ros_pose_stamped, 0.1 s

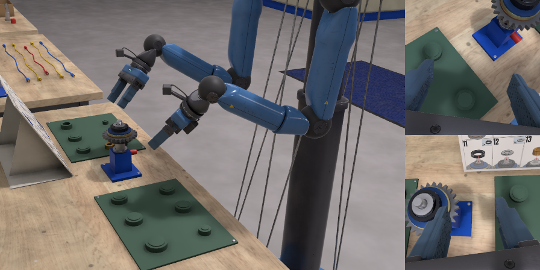R 514 -283 207, 66 11 -74, 15 -99 -1, 56. L 483 -10 181, 44 -50 -75, -75 -66 0, 94. Base. Camera 1062 1208 782, -46 -79 -40, -87 49 3
right_pose: {position: {x: 0.5138, y: -0.2826, z: 0.2074}, orientation: {x: -0.931, y: -0.068, z: -0.357, w: 0.031}}
right_gripper: {position: 0.0564}
left_pose: {position: {x: 0.4832, y: -0.0103, z: 0.1813}, orientation: {x: 0.851, y: -0.385, z: 0.324, w: 0.148}}
left_gripper: {position: 0.0940}
base: {forward: 0.0000, left: 0.0000, turn_left: 0.000}

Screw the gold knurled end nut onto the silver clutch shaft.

right_pose: {position: {x: 0.5172, y: -0.3277, z: 0.1800}, orientation: {x: -0.933, y: -0.015, z: -0.358, w: 0.010}}
right_gripper: {position: 0.0684}
left_pose: {position: {x: 0.4839, y: -0.0103, z: 0.1809}, orientation: {x: 0.852, y: -0.385, z: 0.324, w: 0.148}}
base: {forward: 0.0001, left: -0.0001, turn_left: 0.000}
